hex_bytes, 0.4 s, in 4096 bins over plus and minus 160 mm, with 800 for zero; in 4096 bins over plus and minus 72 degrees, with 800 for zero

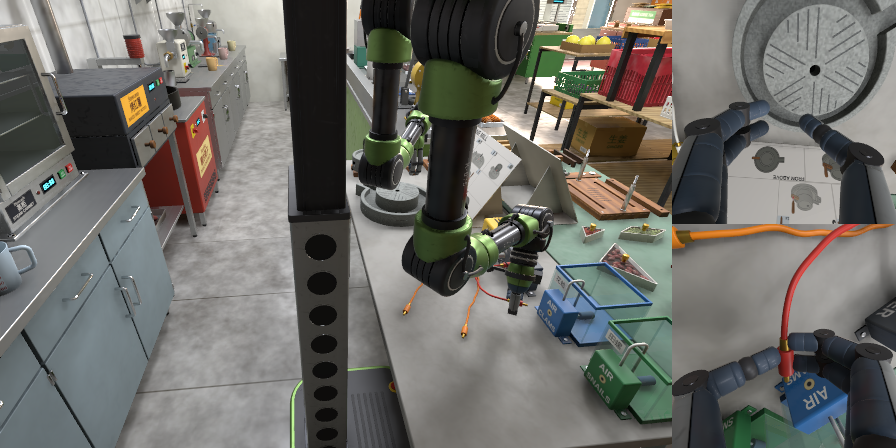R 450 697 743, 14 98 15, 43 -20 88, 6, tips 0 -11 126, 12 11 130, -12 13 130. L 280 573 1336, 0 100 0, -10 0 100, 29, tips 0 24 145, 12 -22 147, -12 -22 147. Base. Camera 764, 0 52 85, 100 1 0

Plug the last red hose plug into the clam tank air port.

6797E191A8C58AC5AEFFF8008008008008008008008008007FE804803800800800C49800800800800800800800800800800800800
